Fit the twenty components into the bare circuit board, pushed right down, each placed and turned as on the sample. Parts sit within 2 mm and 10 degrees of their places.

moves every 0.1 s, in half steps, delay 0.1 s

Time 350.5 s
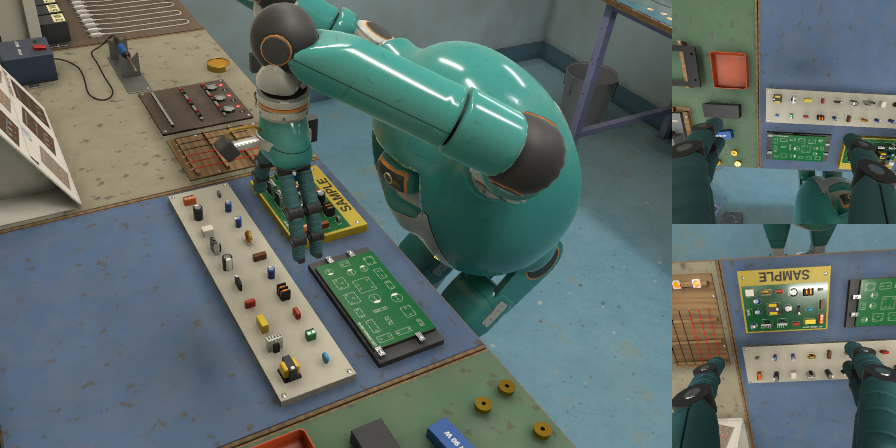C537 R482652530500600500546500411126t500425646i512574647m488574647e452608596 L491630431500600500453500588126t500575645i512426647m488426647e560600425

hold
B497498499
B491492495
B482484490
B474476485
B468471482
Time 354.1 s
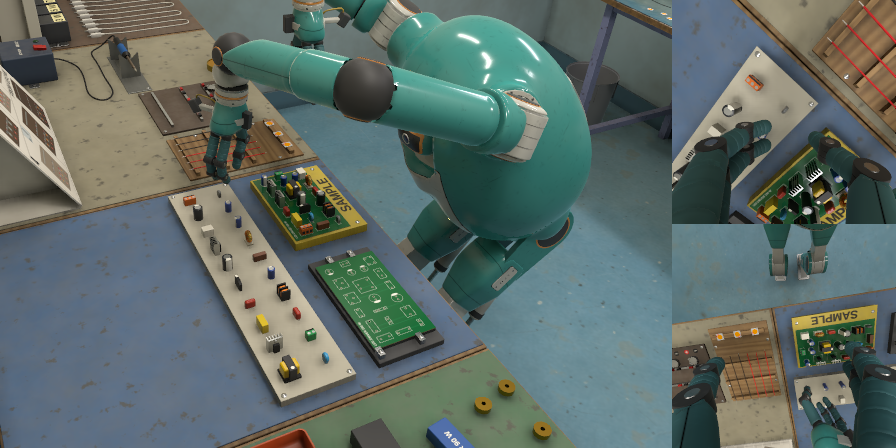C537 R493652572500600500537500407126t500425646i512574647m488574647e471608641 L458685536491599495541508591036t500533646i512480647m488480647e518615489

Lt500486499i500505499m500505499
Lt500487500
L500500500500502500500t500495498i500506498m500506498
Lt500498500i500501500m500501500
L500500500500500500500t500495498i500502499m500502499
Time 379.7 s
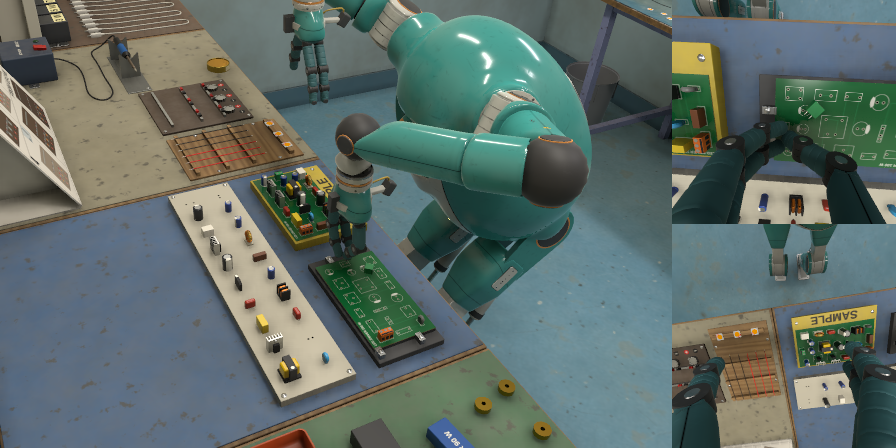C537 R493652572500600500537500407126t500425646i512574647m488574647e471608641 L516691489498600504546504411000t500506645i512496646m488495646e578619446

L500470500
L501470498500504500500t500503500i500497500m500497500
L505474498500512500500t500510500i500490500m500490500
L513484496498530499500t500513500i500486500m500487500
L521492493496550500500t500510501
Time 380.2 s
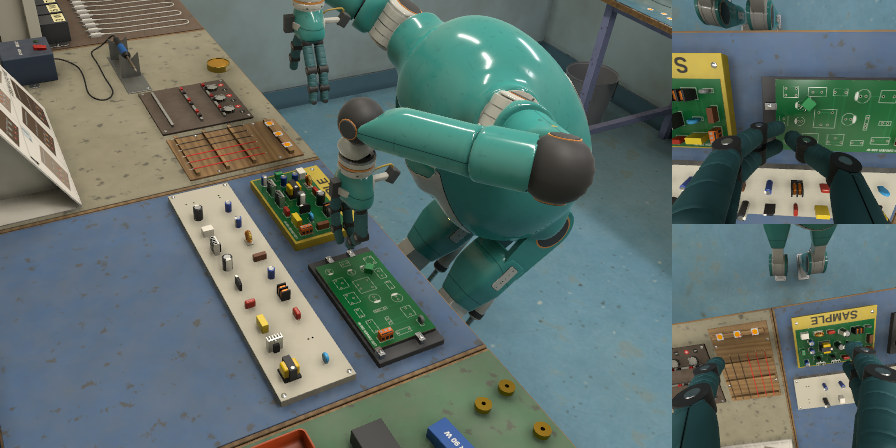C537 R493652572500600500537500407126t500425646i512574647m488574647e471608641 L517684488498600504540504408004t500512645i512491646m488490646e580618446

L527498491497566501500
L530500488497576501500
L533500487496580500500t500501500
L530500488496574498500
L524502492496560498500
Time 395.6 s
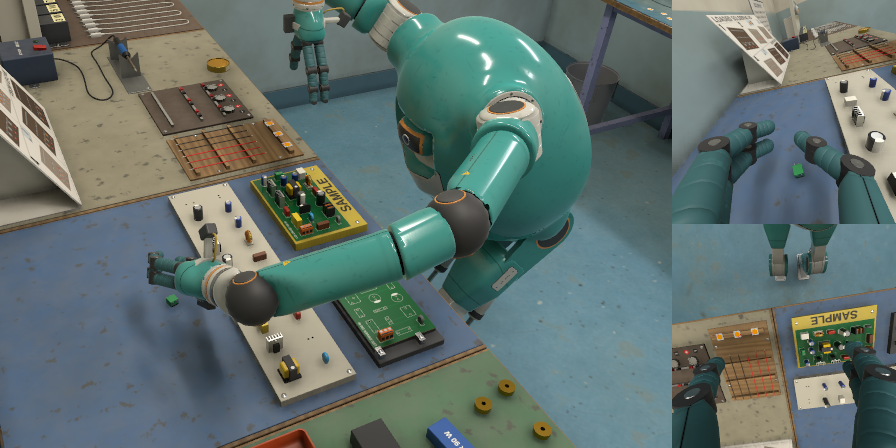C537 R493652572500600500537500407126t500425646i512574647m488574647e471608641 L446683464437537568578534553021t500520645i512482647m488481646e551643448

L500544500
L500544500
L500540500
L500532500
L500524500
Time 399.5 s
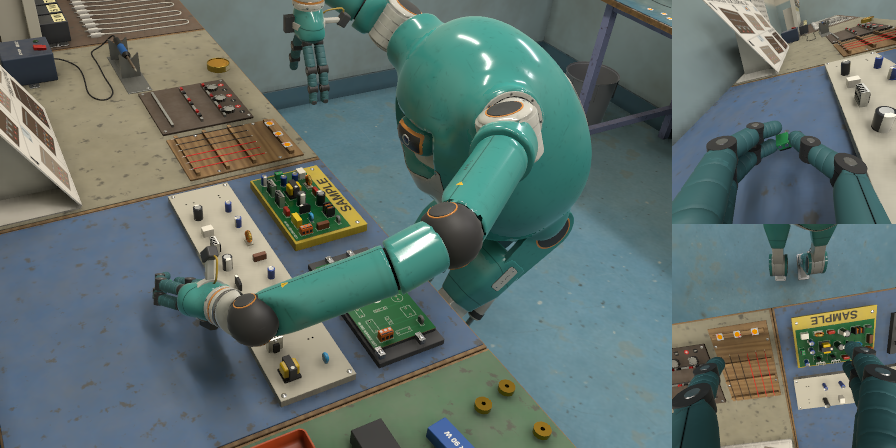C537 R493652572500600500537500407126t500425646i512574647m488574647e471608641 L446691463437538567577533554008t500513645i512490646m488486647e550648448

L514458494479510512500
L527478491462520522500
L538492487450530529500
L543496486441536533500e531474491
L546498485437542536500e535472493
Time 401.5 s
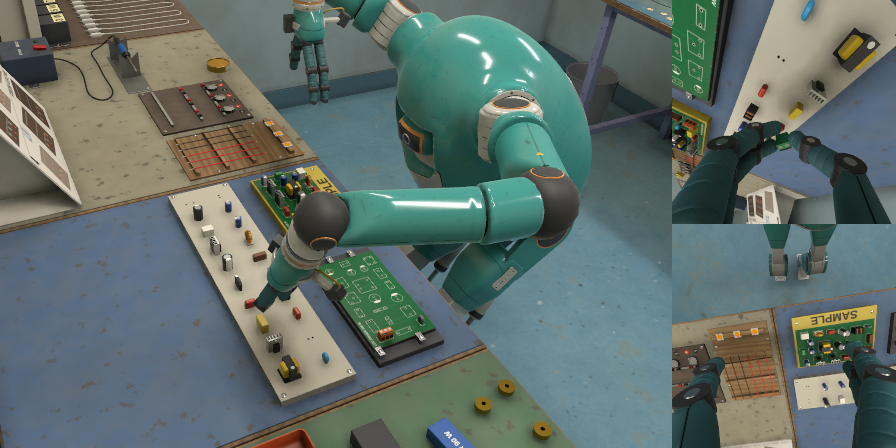C537 R493652572500600500537500407126t500425646i512574647m488574647e471608641 L489681448473590534439511421008t500513645i512490646m488486647e578629443

L546500485469576505500
L543500486471574504500
L535502488479562503500
L526508493485546499500
L515520496492524498500
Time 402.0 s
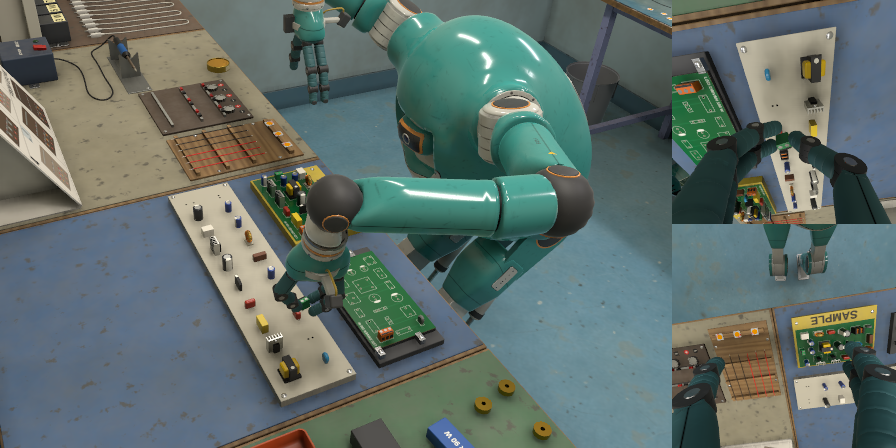C537 R494652572500600500537500407126t500425646i512574647m488574647e471608641 L501682444487597521403492476008t500513645i512490646m488486647e582628443

L505532498496510500500
L501540498
L500540500
L499534502
L500524500
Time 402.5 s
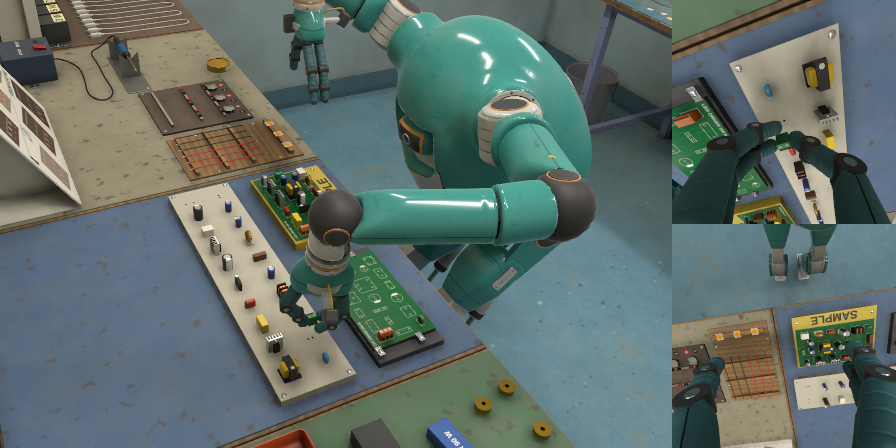C537 R493652572500600500537500407126t500425646i512574647m488574647e471608641 L503690443490598518401492488008t500513645i512490646m488486647e583630443

L500514500
L500508500m500504499
hold
hold
hold
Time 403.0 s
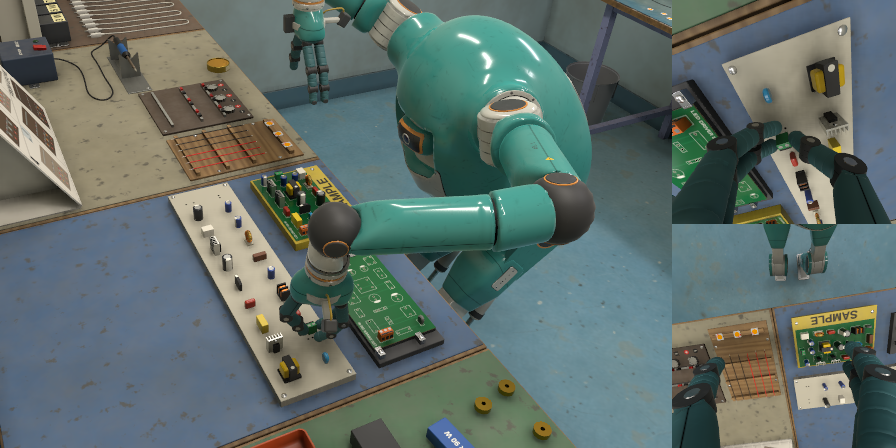C537 R493652572500600500537500407126t500425646i512574647m488574647e471608641 L503694443490598518401492488008t500513645i512490646m488487647e582631442

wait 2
L498504499503500499500
L498510499504502500500
L499510497507504499500
L499506497509506500500
Le493496501
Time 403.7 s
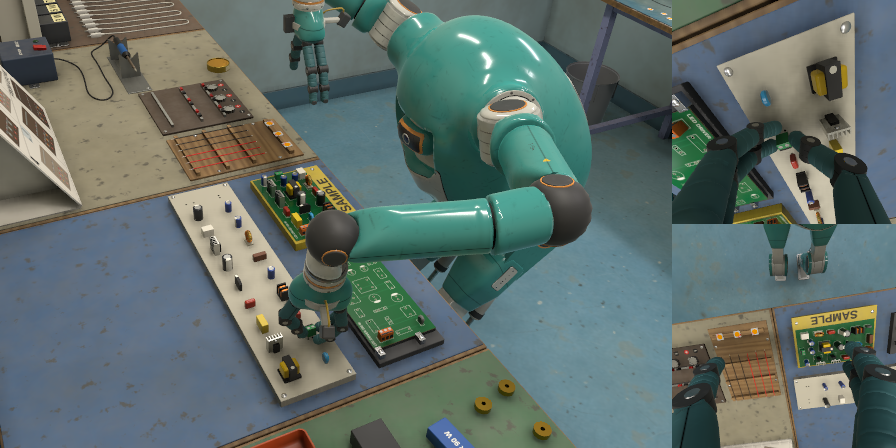C537 R493652572500600500537500407126t500425646i512574647m488574647e471608641 L502695443490597522401493489008t500513645i512490646m488487647e581631442

L500502500
hold
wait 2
L500502500
hold
L500502500
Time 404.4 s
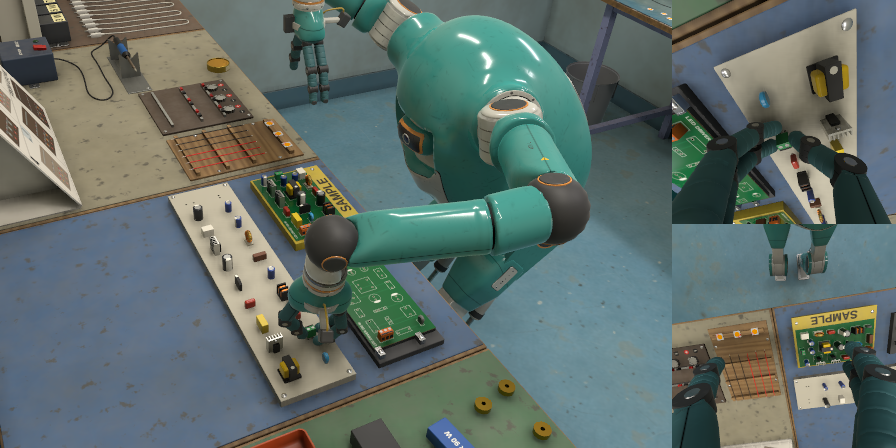C537 R493652572500600500537500407126t500425646i512574647m488574647e471608641 L502696443491597524401493490008t500513645i512490646m488487647e581631442

hold
hold
hold
L500502500
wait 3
L500502500
hold
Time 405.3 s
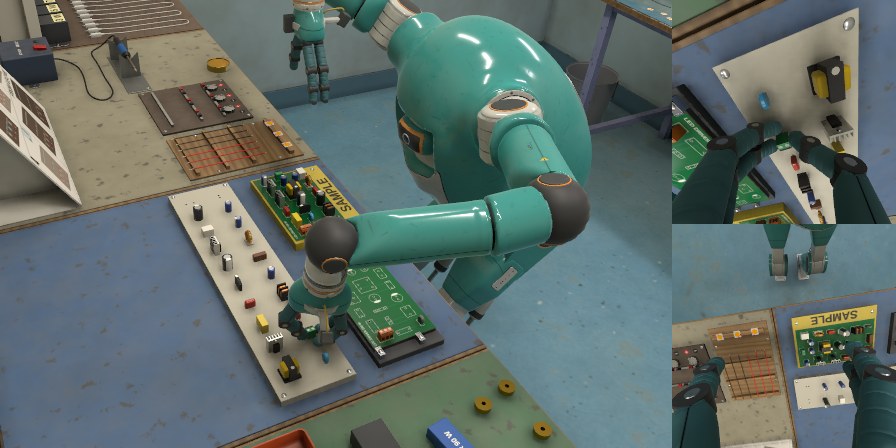C537 R493652572500600500537500407126t500425646i512574647m488574647e471608641 L503696443491597524401493490008t500513645i512490646m488487647e581631442

L500502500
hold
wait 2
Lt500499500m500502499
Lt500501500m500501500
Lt500501500i500498500m500498500
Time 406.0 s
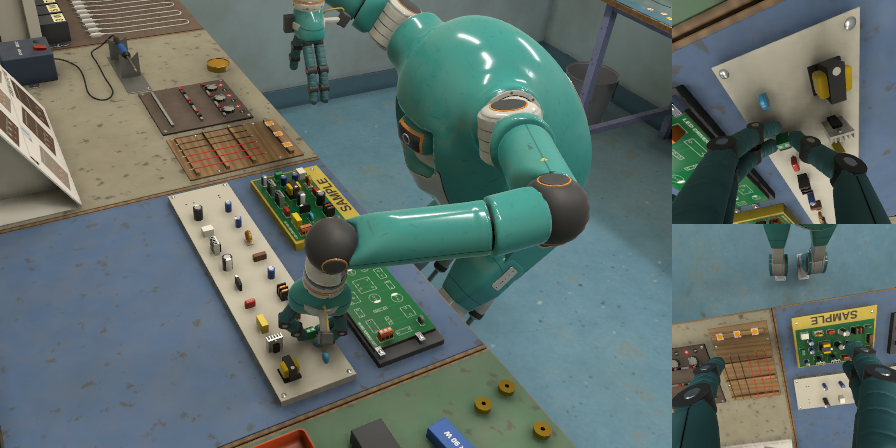C537 R493652572500600500537500407126t500425646i512574647m488574647e471608641 L502697443491597524401493490008t500514645i512490646m488487647e581631442

Lt500503500i500497500m500497500
Li500496500m500497500
Li500496500
Lt500501500
hold
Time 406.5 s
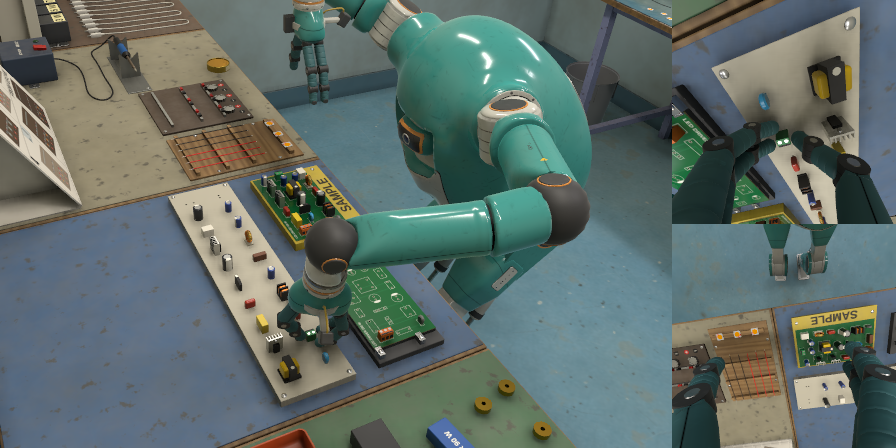C537 R493652572500600500537500407126t500425646i512574647m488574647e471608641 L502697443491597524401493490015t500517645i512486646m488483647e581631442

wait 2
L500496500
L500492500
L500484500
L500478500t500501500i500499501
L500474500
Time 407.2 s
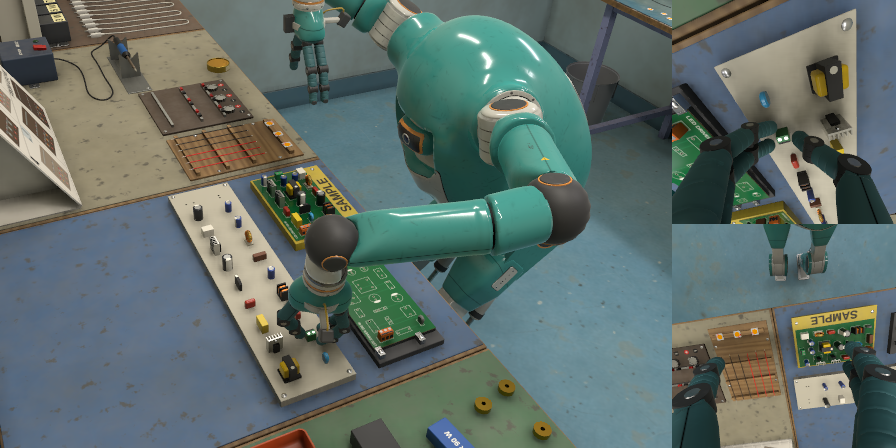C537 R493652572500600500537500407126t500425646i512574647m488574647e471608641 L502695443490597524401493490016t500517645i512485646m488483647e581631442

L500474500
L500478500
L500484500
L500492500
L500496500
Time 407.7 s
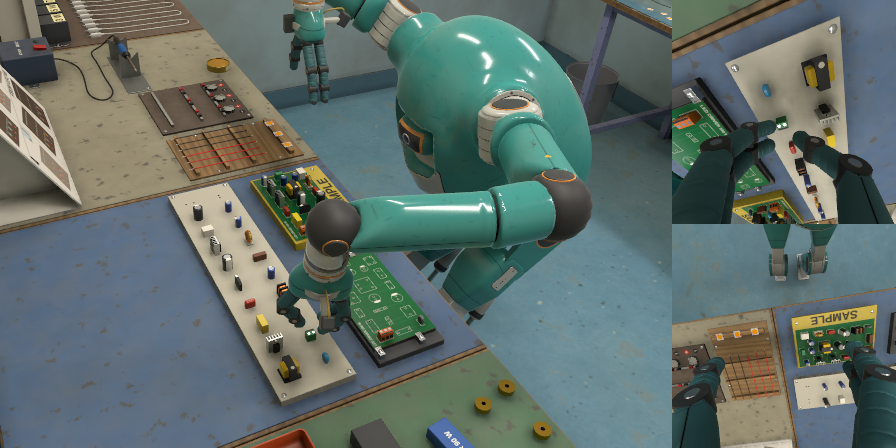C537 R493652572500600500537500407126t500425646i512574647m488574647e471608641 L502689443490597524401493490018t500518645i512483647m488483647e581630443

hold
hold
hold
L499490502495502497500
L499480502486502493500
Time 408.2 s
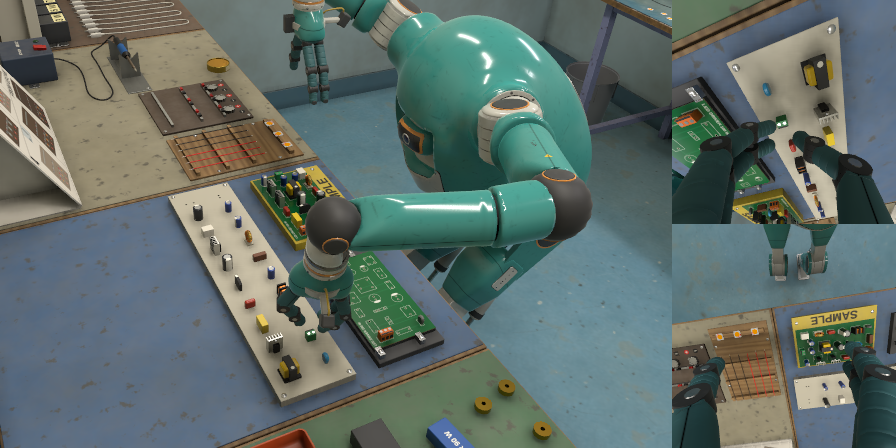C537 R493652572500600500537500407126t500425646i512574647m488574647e471608641 L503688443491597523401493490018t500518645i512483647m488483647e581630443

L498480504478500491500
L498488504472498488500
L501496503474500489500
L499498502481500493500
L500500500490500497500
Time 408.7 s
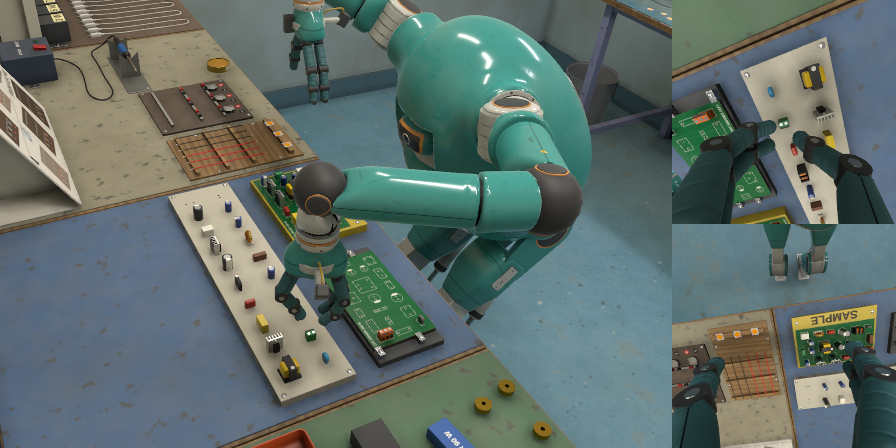C537 R493652572500600500537500407126t500425646i512574647m488574647e471608641 L502685443499600503400499492018t500518645i512483647m488483647e578628443

L500500500496500498500
hold
hold
L500500500500506500500t500506500i500494500m500494500
L499502502500516500500
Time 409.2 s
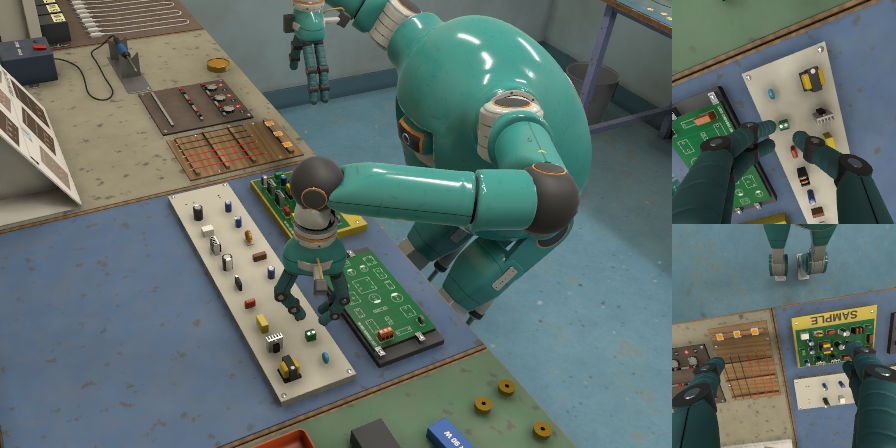C537 R493652572500600500537500407126t500425646i512574647m488574647e471608641 L502685443500600500400500492018t500518645i512483647m488483647e577628443

L501502503500538500500
L500502504498560499500
L500504504498574499500e497496501
L499504506498580499500
L498502508498584499500
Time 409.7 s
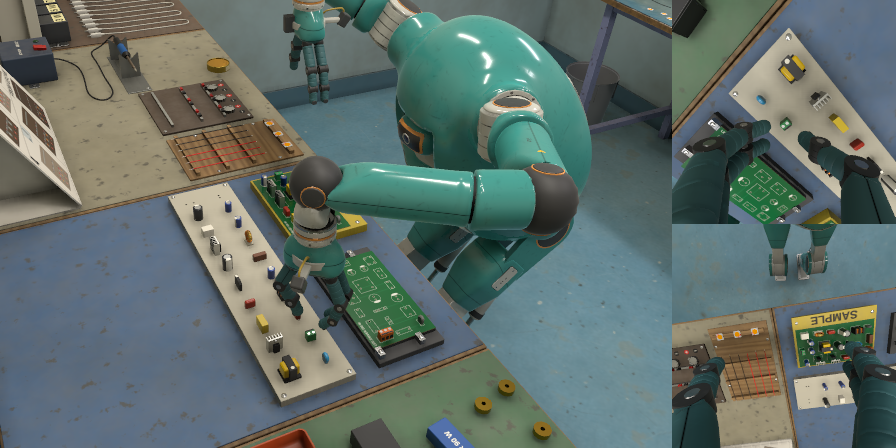C537 R493652572500600500537500407126t500425646i512574647m488574647e471608641 L502685444501600499408501539029t500524645i512478647m488477647e576628443

L499506506497582496500
L498514504497572496500
L498520504499560497500
L500528504501538498500
L501532503500518500500
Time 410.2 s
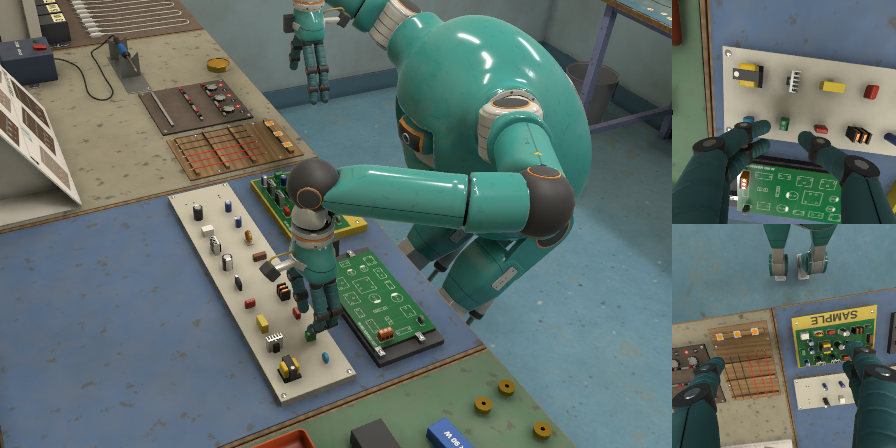C537 R493652572500600500537500407126t500425646i512574647m488574647e471608641 L502689445502600496450504587029t500524645i512478647m488477647e576629443

L500530500
L500524500
L500514500
L500508500
hold
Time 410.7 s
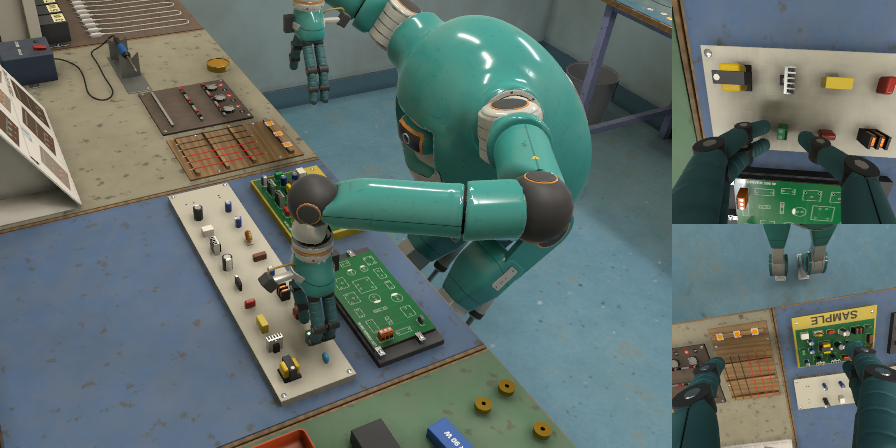C537 R493652572500600500537500407126t500425646i512574647m488574647e471608641 L502695445501600496454504589029t500524645i512478647m488477647e575631443

hold
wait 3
L501504498500504500500
L501510498500508500500
L501512498500508500500
L500508500
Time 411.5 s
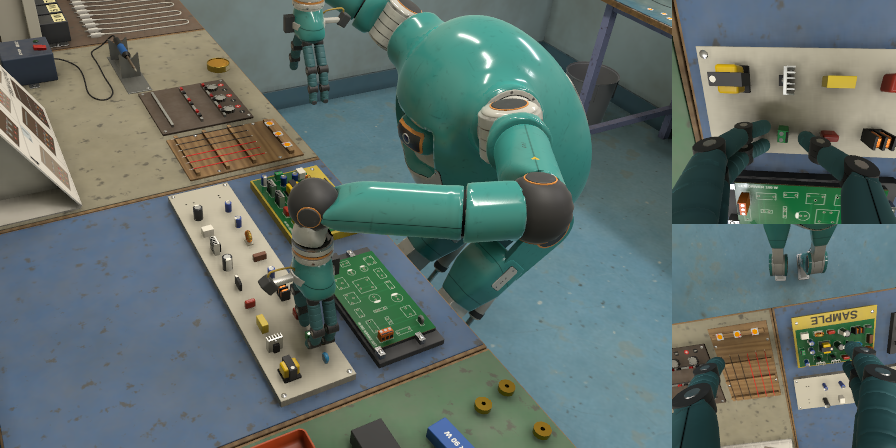C537 R493652572500600500537500407126t500425646i512574647m488574647e471608641 L502696445501600496457504590029t500524645i512478647m488477647e575631443

hold
hold
Lt500496500i500505500m500505500
Lt500495500m500506500
Lt500495500i500505500m500506500
Lt500495500i500505500m500506500
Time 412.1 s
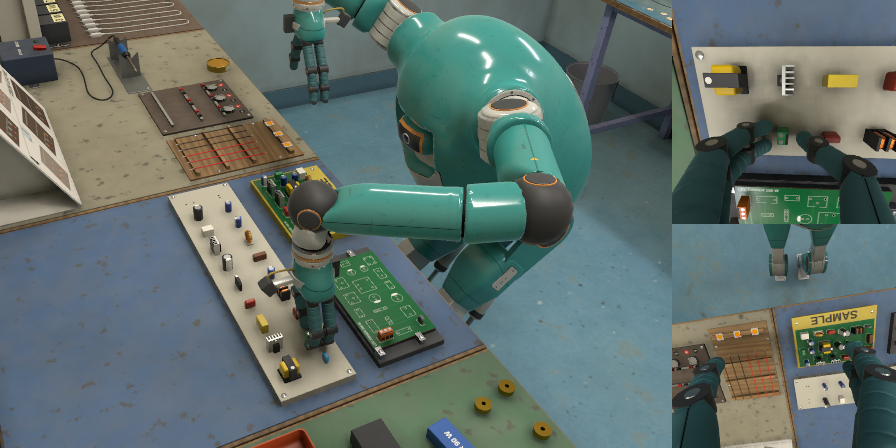C537 R493652572500600500537500407126t500425646i512574647m488574647e471608641 L502697445501600496458504591023t500521645i512481647m488481647e575631443

Lt500495500i500505500m500506500
Lt500495500i500505500m500506500
Lt500495500i500506500m500506499
Lt500495500i500506500m500506499
Lt500499499i500501499m500502499
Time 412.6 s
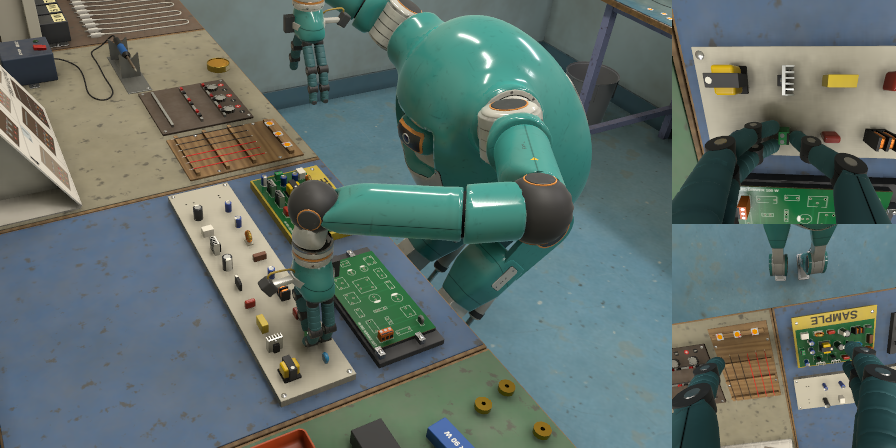C537 R493652572500600500537500407126t500425646i512574647m488574647e471608641 L502697445501600496458504591009t500514646i512487647m488489647e575631443

Lt500497498i500502498m500503498
hold
Lt500496499i500503499m500503499
hold
hold
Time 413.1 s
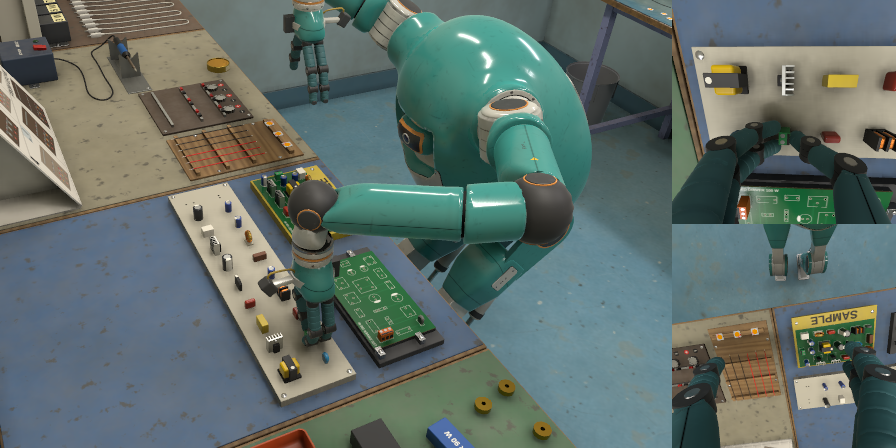C537 R493652572500600500537500407126t500425646i512574647m488574647e471608641 L502697445501600496458504591007t500514645i512488646m488490646e575631443

L500492500
L500480500
L501466503e503484504
L503458513
L512458539500498500500
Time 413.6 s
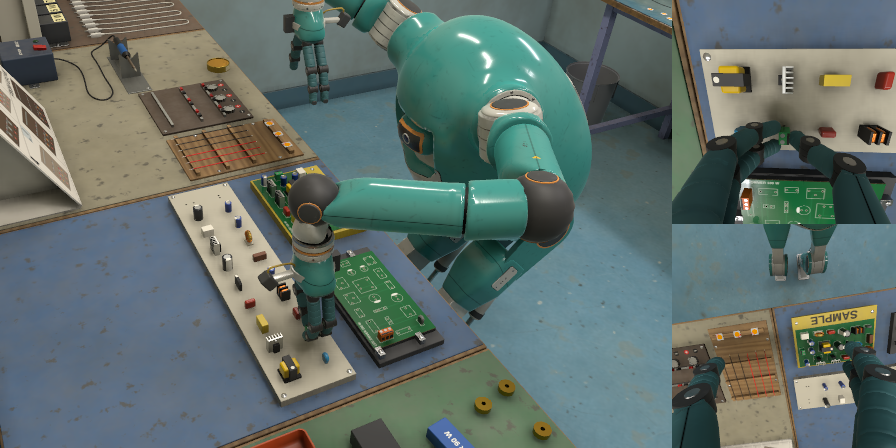C537 R493652572500600500537500407126t500425646i512574647m488574647e471608641 L502693445501600496458504591007t500514646i512488647m488489647e576630443

L520464568
L528474592501498498500
L532486610501498498500
L535496618500496500500
L534500615500496500500
